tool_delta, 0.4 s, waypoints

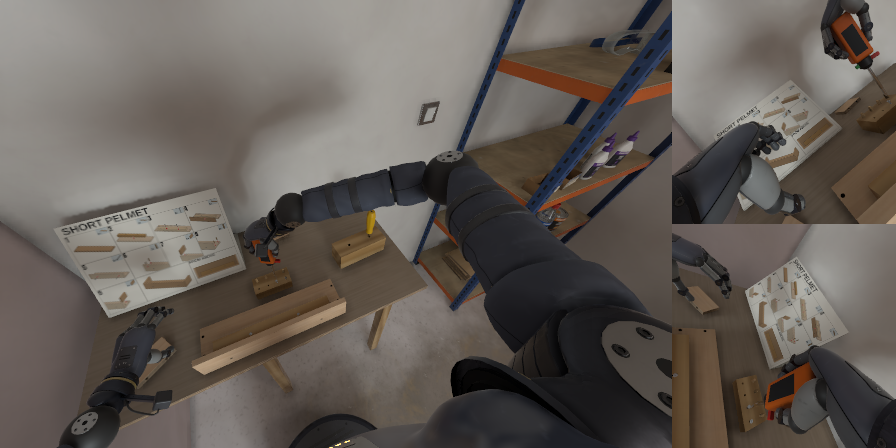R -199 544 407, -2 100 3, -93 -3 36, 36, tips 4 21 123, 21 69 125, 5 73 126, -12 76 122, -27 69 109. L -424 631 231, -6 80 60, 14 60 -79, 76, tips 15 -1 124, 21 -92 125, 4 -92 125, -13 -93 121, -27 -92 108. Base. Camera 1602, 0 72 69, 100 0 0

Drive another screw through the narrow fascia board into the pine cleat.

R500500502500500501486t505532490i499485496m501488496r501494499l500500500 L500500500t500500500i500500500m500500500r500501501l500498500 B500500500
